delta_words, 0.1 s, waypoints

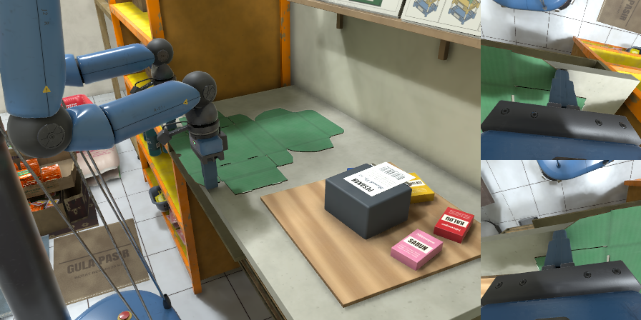R -101 519 837, 2 100 -4, -38 4 92, 0. L -243 518 1179, -1 100 4, -40 -4 92, 0. Base. Camera 1401, -3 48 87, 100 6 0

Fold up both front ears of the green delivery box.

R left 2 up 1 away 1 tipaway 0 L up 1 near 7 tipnear 1 cw 1 B500501500
